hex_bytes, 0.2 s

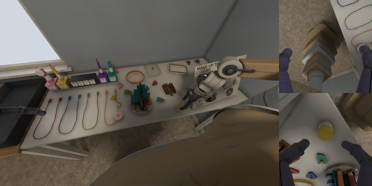R 282 527 329, -19 98 10, -47 0 -88, 62, tips 0 -39 146, 0 39 146. L -341 286 70, 0 100 0, 20 0 98, 126, tips 0 75 146, 0 -74 147. Base. Head -29 52. Camera 607, 0 79 62, 100 0 0

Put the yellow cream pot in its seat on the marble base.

81F7FC89581A7F5817963800800800800800800800800800800800800000800800800800800800800800800800800
